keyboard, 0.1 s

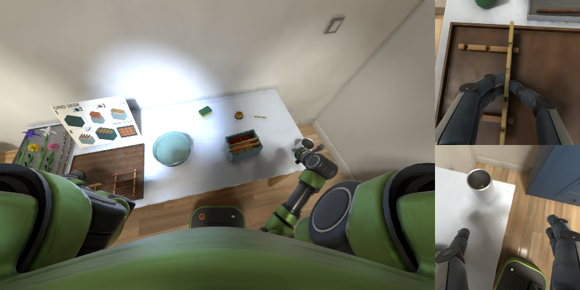R 447 691 285, 49 85 19, 49 -9 -86, 126, tips 0 -75 146, 12 74 147, -12 74 147. L -795 870 190, -41 90 -16, -21 8 97, 1, tips 0 9 145, 12 -10 147, -12 -9 146. Base. Camera 909, 0 88 48, 100 0 0

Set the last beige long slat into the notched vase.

L> d5 r7 w4 e1 x1
